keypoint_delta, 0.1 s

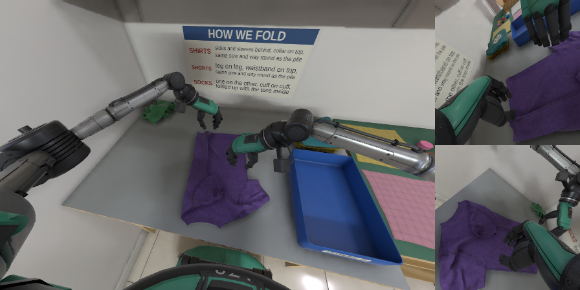R 70 408 266, -1 100 2, -93 -1 36, 26, tips 15 26 124, 21 68 125, 4 67 125, -13 68 122, -28 70 109. L -39 407 454, -2 100 5, -99 -1 -14, 26, tips 15 -26 124, 21 -67 125, 4 -68 125, -12 -68 122, -27 -70 109. Base. Head 9 43. Camera 528, -1 76 65, 100 2 0

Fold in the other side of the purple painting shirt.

R526483532503500495497501504t500500500i500500500m500500500r500500500l501500500 L488484476507501495497500498t500500500i500499500m500500500r500500500 B500500500 E499500
